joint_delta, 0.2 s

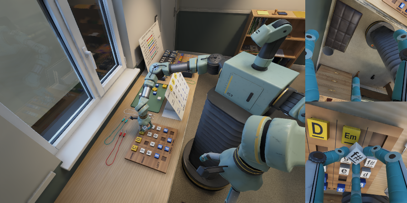R joints 73 51 -99 84 -122 79 -3, 506 -360 882, 0 0 -100, -96 -29 0, 32, tips 0 -24 147, 21 12 146, -21 12 147. L joints 126 25 -107 63 -109 131 -102, 560 208 1352, 0 0 -100, 0 -100 0, 142, tips 0 82 147, 71 -41 147, -71 -41 147. Torso joints 489. Base. Camera 776 196 1820, -37 -58 -73, -81 59 -6

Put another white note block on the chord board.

R520408473440518495300485t500505498i493497497m508495497 L500500500501500500501500 B500500500
